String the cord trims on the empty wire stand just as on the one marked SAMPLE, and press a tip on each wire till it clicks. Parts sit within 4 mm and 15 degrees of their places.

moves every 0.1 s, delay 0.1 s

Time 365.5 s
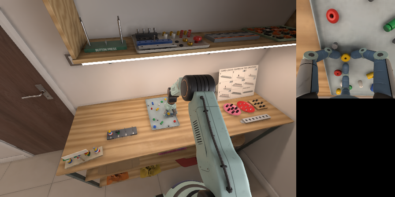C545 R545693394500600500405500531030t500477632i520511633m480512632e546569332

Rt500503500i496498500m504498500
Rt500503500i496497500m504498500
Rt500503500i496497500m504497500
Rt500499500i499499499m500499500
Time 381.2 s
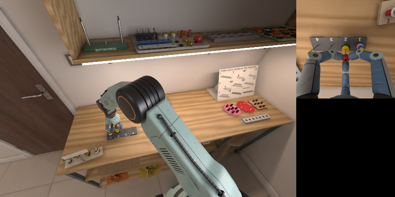C545 R444670349500600500405500531015t500485632i514507632m487507632e494553302

hold
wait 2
R500501500
R500503500
R500505500
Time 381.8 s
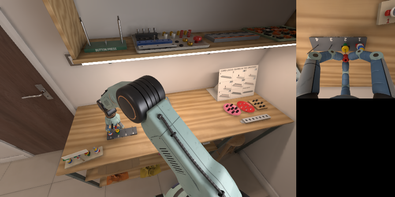C545 R444670349500600500405500531015t500485632i514507632m487507632e494553302

R501505500
R501505500
R500506500
R500506500
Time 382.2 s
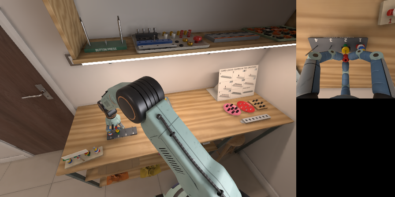C545 R445672349500600500405500531015t500485632i514507632m487507632e494554303

R500505500
R500503500
hold
hold
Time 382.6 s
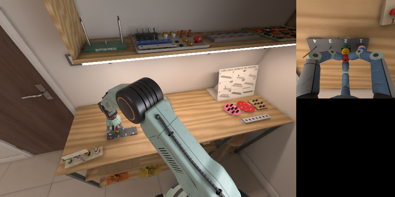C545 R445674349500600500405500531015t500485632i514507632m487507632e493555303

R500505500
R500509500
R500511501
R500510501
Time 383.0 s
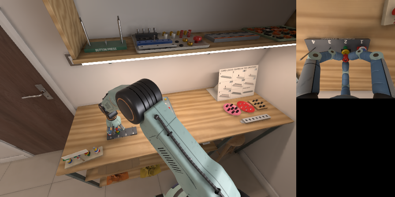C545 R444676348500600500405500531015t500485632i514507632m487507632e493557304

R500506500
hold
hold
hold
Rt500503498i495497496m504498497
